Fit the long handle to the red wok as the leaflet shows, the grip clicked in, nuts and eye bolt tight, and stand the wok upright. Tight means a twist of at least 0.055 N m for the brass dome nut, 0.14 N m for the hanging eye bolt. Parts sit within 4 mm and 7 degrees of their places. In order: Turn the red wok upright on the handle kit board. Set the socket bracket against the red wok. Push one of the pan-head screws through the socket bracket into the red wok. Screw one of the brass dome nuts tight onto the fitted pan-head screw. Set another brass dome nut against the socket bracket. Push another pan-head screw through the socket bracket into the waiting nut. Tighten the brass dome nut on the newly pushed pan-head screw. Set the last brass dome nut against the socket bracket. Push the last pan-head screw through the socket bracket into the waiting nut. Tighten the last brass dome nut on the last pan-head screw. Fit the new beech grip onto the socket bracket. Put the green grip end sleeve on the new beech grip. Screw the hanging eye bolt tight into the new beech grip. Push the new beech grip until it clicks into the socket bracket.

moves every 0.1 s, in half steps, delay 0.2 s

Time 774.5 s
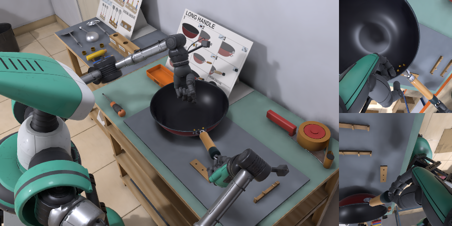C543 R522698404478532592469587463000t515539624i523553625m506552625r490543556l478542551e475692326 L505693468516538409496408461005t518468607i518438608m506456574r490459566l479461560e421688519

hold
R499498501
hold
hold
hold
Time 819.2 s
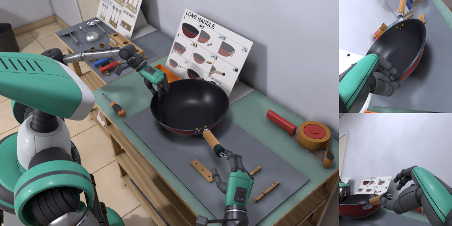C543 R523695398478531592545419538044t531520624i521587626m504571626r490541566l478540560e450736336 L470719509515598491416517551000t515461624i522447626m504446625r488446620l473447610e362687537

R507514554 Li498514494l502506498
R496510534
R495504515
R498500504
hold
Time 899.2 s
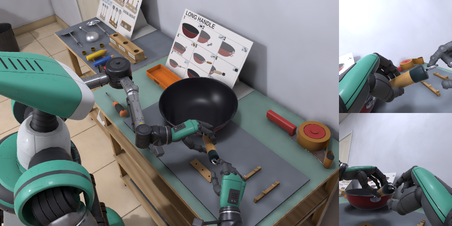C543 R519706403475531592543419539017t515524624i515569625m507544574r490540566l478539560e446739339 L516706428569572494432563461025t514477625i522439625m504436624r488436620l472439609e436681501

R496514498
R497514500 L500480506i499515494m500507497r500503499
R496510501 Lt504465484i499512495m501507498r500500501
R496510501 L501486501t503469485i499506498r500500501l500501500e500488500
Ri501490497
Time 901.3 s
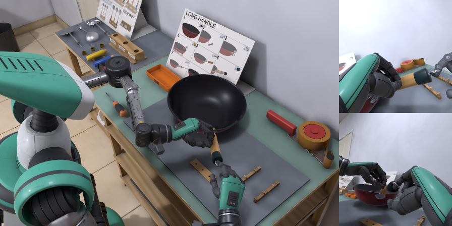C543 R519708402475532591543419540016t515524624i515567625m507544574r490540566l478539560e445739339 L516704429570571494433562459000t517462623i519451620m505447621r488446620l473441609e436679502

R497498503 Lr500498500
R497498503i499502501 Lr500497501
R500496503 Lr500499500
R498496504i500503501 Lr500502499
R498496504i500504501
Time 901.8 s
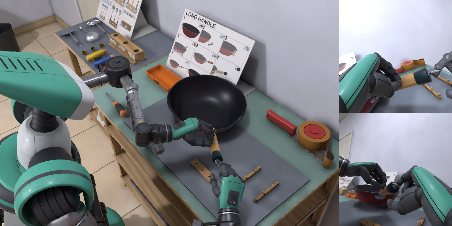C543 R519707403475532591543419540016t515524624i515567625m507544574r490540566l478539560e445739339 L516704429570571494434562459000t517461623i519451621m505447621r488445621l473441609e436679502

hold
R498496504i499505502 L497496497
R498496504i499506502
R497494506
Ri499508502
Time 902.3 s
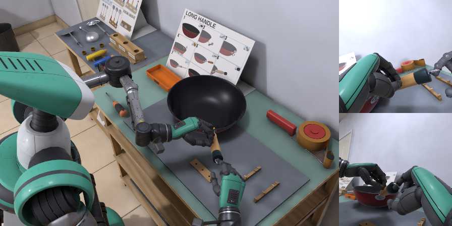C543 R519706403475532591543419540016t515524624i515566625m507544574r490540566l478539560e445739339 L516703429571570493434562458000t517461623i519451621m505447621r488447619l473441609e436679502

R497494506i499509502
Ri499510502
Ri499511502
Ri499512502
Ri499513502
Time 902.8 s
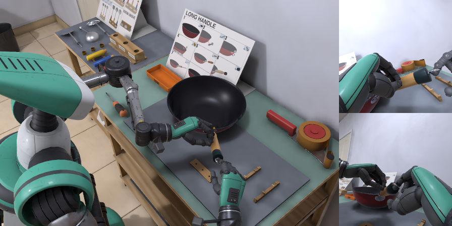C543 R519705403475532591544419540015t515524624i515565625m507544574r490540566l478539560e446739339 L516703429571570493434562458000t517461623i519451620m505447621r488447619l473441609e436679502

Ri499514502
hold
Ri499515502
hold
Ri499515502
Ri499516502
hold
Ri499517501
hold
Ri499517502
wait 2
R499496501
R500494500i498516502
R500492500i498516502
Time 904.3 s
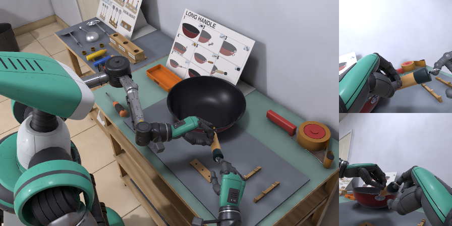C543 R519705403475532591544419540017t515524624i515569625m507544574r490540566l478539560e446739339 L516703429571570493435562457000t517461622i520451620m505447621r488447619l473441609e436679502

R501490501
R503488500
R503488500
R504486502i498518502
R506486500
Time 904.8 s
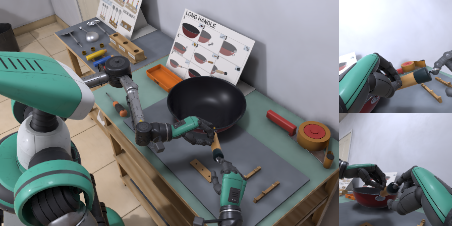C543 R519705403474532591543420541017t515524624i515568625m507544574r490540566l478539560e447738339 L517702429571570493435562457000t518461622i520451620m505447621r488447619l473441609e436679502

R504486499
R504486499i497521501
R506484500
R506484500i497522501e507496496
Ri497523501
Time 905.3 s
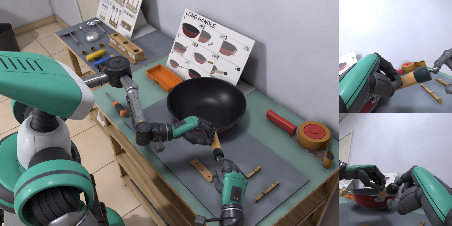C543 R520703403474533591543420541016t515524624i516566625m507544574r490540566l478539560e448737339 L517702429572569493435563457000t518460622i520450620m505447621r488447619l473441609e436679502

Ri497524501
Ri496525501
Ri496525501
Ri496526501
Ri496527500
hold
Ri496528500
hold
Ri496528500
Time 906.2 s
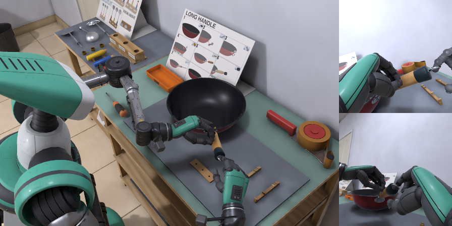C543 R521702403474533591543420541017t515524624i515567625m507544574r490540566l478539560e449737338 L517701429572569493436563456000t519460622i520450620m505447621r488447619l473441609e436680502

hold
hold
hold
Ri496528500
hold
hold
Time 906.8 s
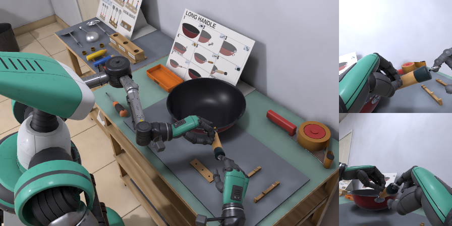C543 R521702403474533591543420541017t515524624i515568625m507544574r490540566l478539560e449737338 L517701429572569493436563456000t519460622i520450620m505447621r488447619l473441609e436680502

hold
hold
hold
hold
hold
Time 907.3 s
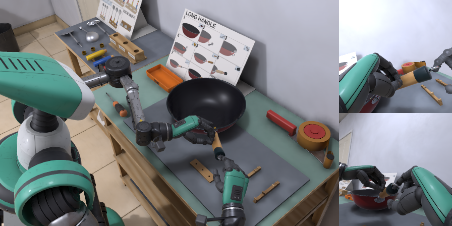C543 R521702403474533591543420541017t515524624i515568625m507544574r490540566l478539560e449737338 L517701429572569493436563456000t519460622i520450620m505447621r488447619l473441609e436680502

hold
hold
Ri496529500
Ri497529500
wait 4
Ri496529500
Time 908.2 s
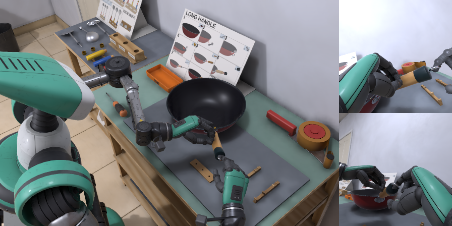C543 R521702403474533591543420541017t515524624i515568625m507544574r490540566l478539560e449737338 L517701429572569493436563456000t519460622i520450620m505447621r488447619l473441609e436680502

hold
hold
hold
hold
hold
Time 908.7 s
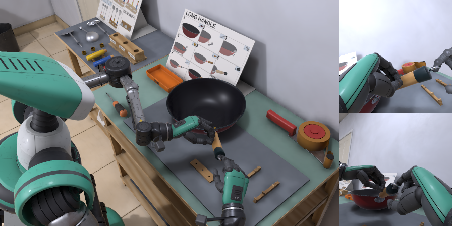C543 R521702403474533591543420542017t515524624i515569625m507544574r490540566l478539560e449737338 L517701429572569493436563456000t519460622i520450620m505447621r488447619l473441609e436680502

hold
hold
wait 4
Ri496529499
hold
hold
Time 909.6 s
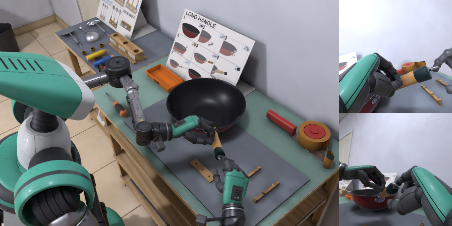C543 R521702403474533591543420542017t515524624i515569625m507544574r490540566l478539560e449737338 L517701429572569493436563456000t519460622i520450620m505447621r488447619l473441609e436680502

Ri501493500
Ri503477501
Ri503477501
Ri502487500
hold
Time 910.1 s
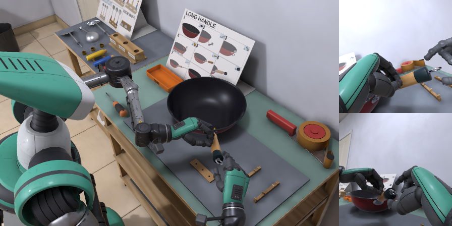C543 R521701403475532591543419540022t515524624i514578626m507544574r490540566l478539560e449737338 L516703429571570493434562458000t519460623i520451620m505447621r488447619l473441609e436680502

hold
R497502500497498500500
R496504498492496500500
R496504498487492498500
R497502497484490498500
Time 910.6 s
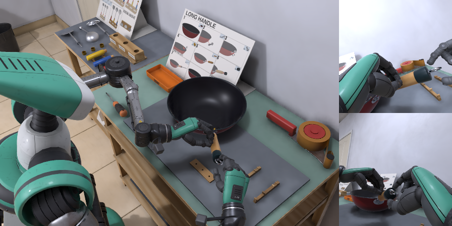C543 R521702403473534590543420543018t515524624i515570626m507544574r490540566l478539560e449736337 L516703429571570493434562458000t519460623i520451620m505447621r488447619l473441609e436680502

R499500499482490498500
R499498499479490498500
R500498500479488498500
R501496499479488498500
R501494499479488498500
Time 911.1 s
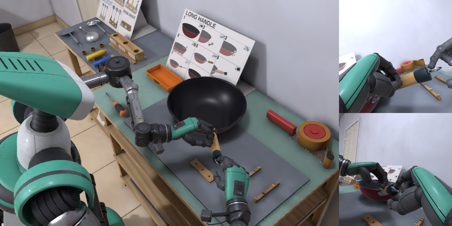C543 R520703402467547581537427558018t515524624i515570626m507544574r490540566l478539560e454732334 L516703429571570493434562458000t519460623i520451620m505447621r488447619l473441609e436680502

R503494500482490498500
R501494501482490498500
R500494500484492498500
hold
hold
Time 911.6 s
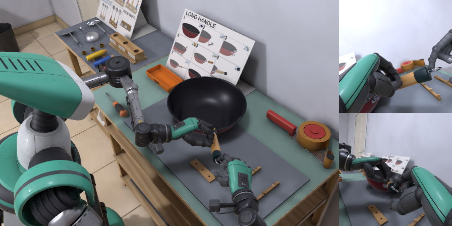C543 R521702402459561568529439573018t515524624i515570626m507544574r490540566l478539560e462724333 L516703429571570493434562458000t519460623i520451620m505447621r488447619l473441609e436680502

R500498500
hold
hold
hold
hold
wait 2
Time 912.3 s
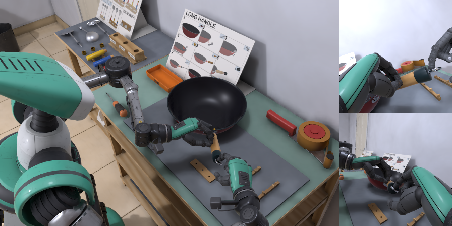C543 R521702402459563566529440574018t515524624i515570626m507544574r490540566l478539560e463722333 L516703429571570493434562458000t519460623i520451620m505447621r488447619l473441609e436680502

hold
hold
hold
hold
hold
hold
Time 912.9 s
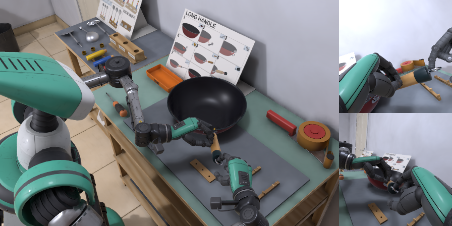C543 R521702402459562567529440574018t515524624i515570626m507544574r490540566l478539560e463722333 L516703429571570493434562458000t519460623i520451620m505447621r488447619l473441609e436680502

hold
R500494500 Lt500477488i500502499m500497501r500497501l500498501
R501488499 Lt498497498i501488504m499487504r500487502l499489502
R503482497 Lt496520502i501475505m499477504r500476502l500483501
R503480497 Lt496527502i501471505m499478503r500480501l500485500
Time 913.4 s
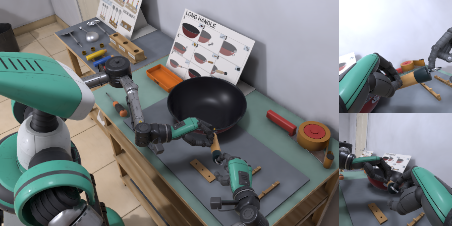C543 R521702402459562567529440574018t515524624i515570626m507544574r490540566l478539560e463722333 L516703429571570493434562458000t519460622i520451620m505446621r488447620l473440609e436680502

R503478497 Lt495527501i501478502m500485501r500487500l501488499
R503478497 Lt495522499m500494500r500493500l500492499
R503486497 Lt496518499i500497500
Lt497515499
Lt497511500
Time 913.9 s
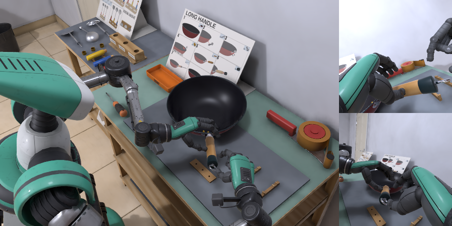C543 R522697401459562567529440574018t515524624i515570626m507544574r490540566l478539560e465720333 L516702428571570495434563460048t516483624i521420625m504420625r488422622l473419610e436679502

hold
Lt498507500
Lt498506501
Lt498505501
hold
Lt498506500
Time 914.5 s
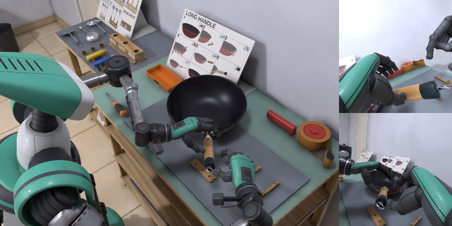C543 R522696401459562567529440574018t515524624i515570626m507544574r490540566l478539560e466720333 L516702428571570495434564461055t515490624i521420625m504420625r488420622l472417609e436679502

Lt498506500
hold
Lt498506501
hold
hold
R500498503
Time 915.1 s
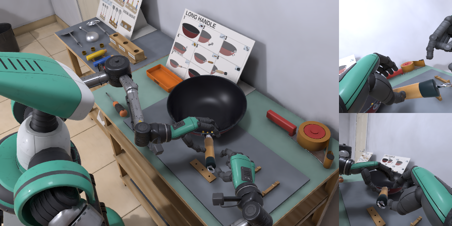C543 R522696401459562567529440574018t515524624i515570626m507544574r490540566l478539560e466720333 L516702428571570495434564461052t515487624i521420625m504420625r488420622l472417609e436679502

hold
R500500503
hold
Lt497508500
hold
Lt497509500
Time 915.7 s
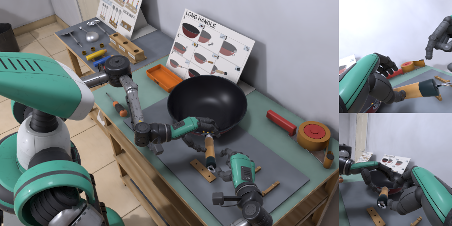C543 R522696401459562567529440574018t515524624i515570626m507544574r490540566l478539560e466720333 L516702428571570495434564461051t515486625i521420625m504420625r488420622l472417609e436679502

hold
hold
hold
Lt497509499
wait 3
Lt498506500
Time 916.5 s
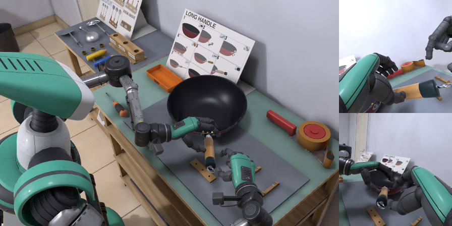C543 R522696401459562567529440574018t515524624i515570626m507544574r490540566l478539560e466720333 L516702428571570495434564461053t515488624i521420625m504420625r488420622l472417609e436679502

hold
hold
Lt498505501
hold
Lt498504501
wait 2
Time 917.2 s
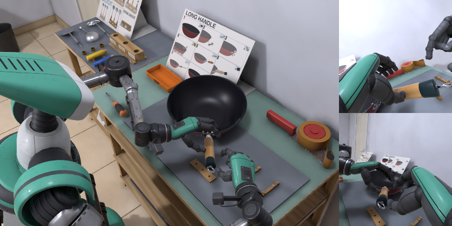C543 R522696401459562567529440574018t515524624i515570626m507544574r490540566l478539560e466720333 L516702428571570495434564461052t515487624i521420625m504420625r488420622l472417609e436679502

Lt498506500
hold
hold
hold
hold
Lt498507500
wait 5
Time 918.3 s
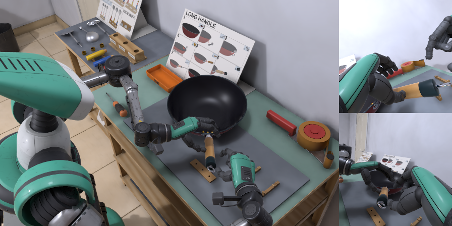C543 R522696401459562567529440574018t515524624i515570626m507544574r490540566l478539560e466720333 L516702428571571495434564461052t515486624i521420625m504420625r488420622l472417609e436679502

hold
hold
hold
Lt498506500
hold
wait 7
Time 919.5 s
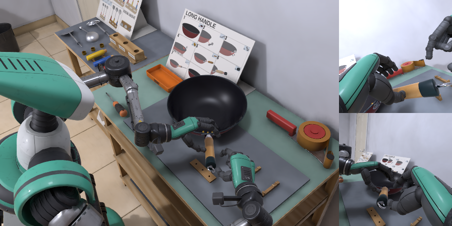C543 R522696401459562567529440574018t515524624i515570626m507544574r490540566l478539560e466720333 L516702428571571495434564461052t515486624i521420625m504420625r488420622l472417609e436679502

hold
hold
hold
hold
hold
hold
hold
Lt498505500
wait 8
R504496499 L500500503
R509492497 L500496503
R509488497 L500492503
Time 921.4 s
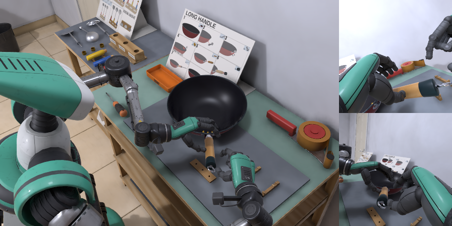C543 R522696401459562567529440574018t515524624i515570626m507544574r490540566l478539560e466720333 L516702428571571495434564461051t515486624i521420625m504420625r488420622l472417609e436679502

R509488497 L500490500
R509490497 L499488499t499505501
R507490496 L499488499t500504501
R506492497 L499488499
R503496497 L499488499t502501500
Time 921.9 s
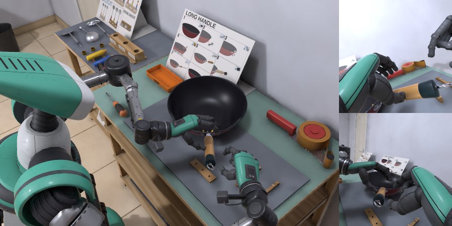C543 R525693400459562566529440574018t515524624i515570626m507544574r490540566l478539560e468717334 L516700429571571495434563460054t513489624i521420625m504420625r488420622l472417609e436678502

R500498500 L500486497
L500486497t502500500
L499486499t501499500
L499486499t500498500
Lt499497500
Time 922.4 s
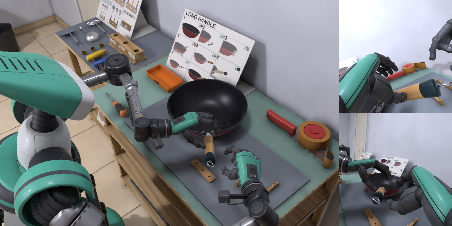C543 R525693400459562566529440574018t515524624i515570626m507544574r490540566l478539560e469717334 L516697429570571494434563460055t516490625i521420625m504420625r488420622l472417609e436677502

Lt498496499
Lt497495499
L497496500t497494499
Lt496493500
Lt496492500
Lt496492500
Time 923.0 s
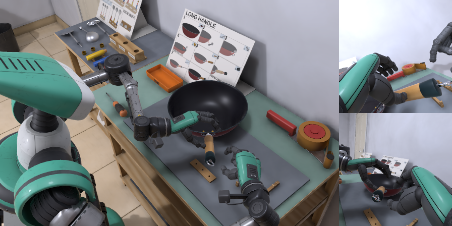C543 R525693400459562567529440574018t515524624i515570626m507544574r490540566l478539560e469717334 L516696429571571494434563459056t517491624i521420625m504420625r488420622l472417609e436677502

R497498497 Lt495492499
Lt495492499
Lt495491499
Lt494491499
hold
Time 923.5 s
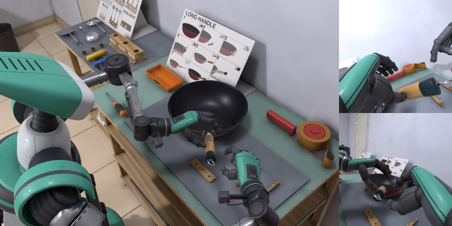C543 R525692400459562567529440574018t515524624i515570626m507544574r490540566l478539560e468717334 L516696429571571494434563459054t517489624i521420625m504420625r488420622l472417609e436677502

hold
Lt493491499
hold
hold
Lt492491499
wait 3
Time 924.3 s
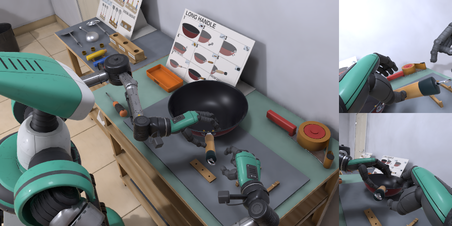C543 R525693400459562567529440574018t515524624i515570626m507544574r490540566l478539560e468717334 L516696429571571494434563459052t517487625i521420625m504420625r488420622l472417609e436677502

Lt492492498
hold
Lt491492498
hold
hold
hold
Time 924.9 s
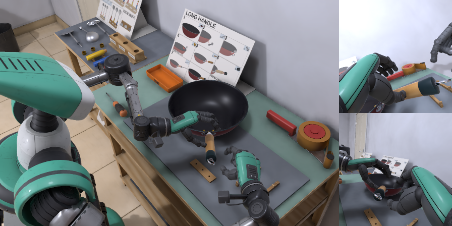C543 R525693400459562567529440574018t515524624i515570626m507544574r490540566l478539560e468717334 L516696429571571494434563459052t516487624i521420625m504420625r488420622l472417609e436677502

hold
hold
hold
Lt491492498
hold
hold
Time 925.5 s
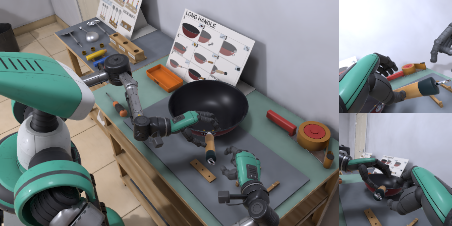C543 R525693400459562567529440574018t515524624i515570626m507544574r490540566l478539560e468717334 L516696429571571494434562459052t516487624i521420625m504420625r488420622l472417609e436677502

Lt491491499
hold
hold
hold
hold
hold
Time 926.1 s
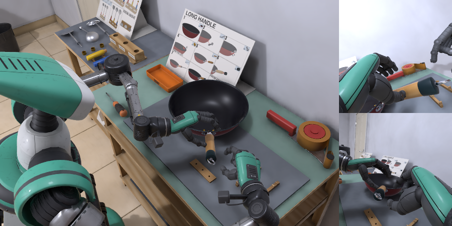C543 R525693400459562567529440574018t515524624i515570626m507544574r490540566l478539560e468717334 L516696429571570494434563459051t515486625i521420625m504420625r488420622l472417609e436677502

Lt491493498
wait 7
Lt492493498
hold
Lt492493499
Lt493492499
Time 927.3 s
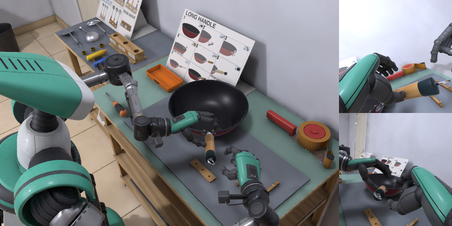C543 R525693400459562567529440574018t515524624i515570626m507544574r490540566l478539560e468717334 L516696429571570494434563459053t515487624i521420625m504420625r488420622l472417609e436677502

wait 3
Lt493492499
Lt494492499
hold
Lt494493499
hold
hold
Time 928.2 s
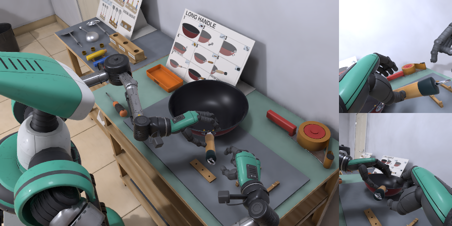C543 R525693400459562567529440574018t515524624i515570626m507544574r490540566l478539560e468717334 L516696429571570494434563459052t515486624i521420625m504420625r488420622l472417609e436677502

Lt495493499
hold
hold
hold
Lt495494499
hold
hold
hold
hold
Lt496494500
hold
hold
hold
hold
hold
Lt496495499
hold
hold
Lt496495499
Lt496495499
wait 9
Lt497494499
hold
hold
Lt497494500
hold
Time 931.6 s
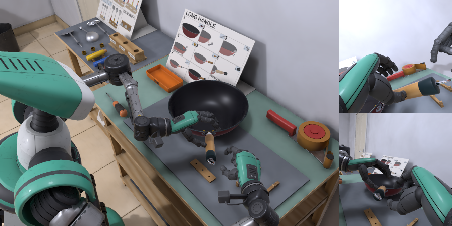C543 R525693400459562566529440574018t515524624i515570626m507544574r490540566l478539560e468717334 L516696429571571494434563459052t517487624i521420625m504420625r488420622l472417609e436677502

hold
hold
hold
hold
Lt496495499
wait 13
L494494500e499488501
L490492501
L487492501
L487494501
L491494503
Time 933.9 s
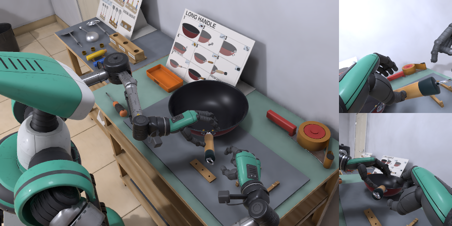C543 R525693400459562567529440574018t515524624i515570626m507544574r490540566l478539560e468716334 L515695429571570494434563459052t517487624i521420625m504420625r488420622l472417609e436676502

hold
hold
L499496499t495494500
hold
hold
hold
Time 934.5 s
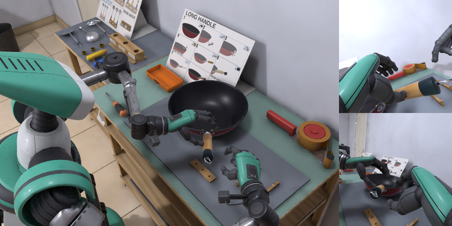C543 R525693400459562567529440574018t515524624i515570626m507544574r490540566l478539560e468717334 L514695429571570494434563459052t517487625i521420625m504420625r488420622l472417609e435676503

hold
hold
Lt495495499
hold
hold
Lt494495499
hold
Lt494495499
hold
hold
hold
hold
hold
hold
hold
hold
hold
hold
hold
hold
hold
hold
hold
Lt494494499
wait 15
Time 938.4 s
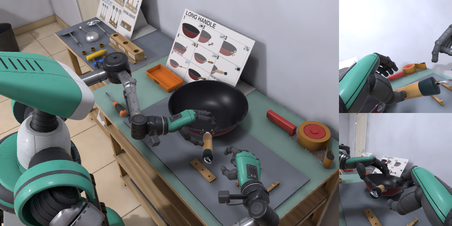C543 R525693400459562567529440574018t515524624i515570626m507544574r490540566l478539560e468717334 L514695429571570494434563459052t517487624i521420625m504420625r488420622l472417609e435676503

hold
L499500499503502503500
L500504500503502509500
L503506500505504514500
L504506499505506517500
L506502500505506520500
L506500500505508523500t493495499
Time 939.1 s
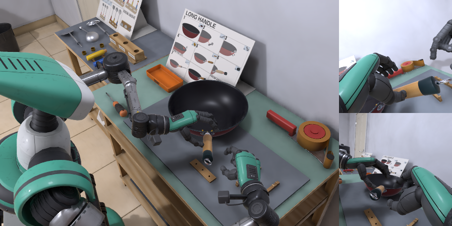C543 R525693400459562567529440574018t515524624i515570626m507544574r490540566l478539560e468717334 L514697429566575493429559461052t518486624i521420625m504420625r488420622l472417609e435676503

L507500499505510526500e500480497
L507500499505510526500t492496499
L507498499506510527500t491497499
L509500497505510528500
R500500500 L506500497505508526500t491499500
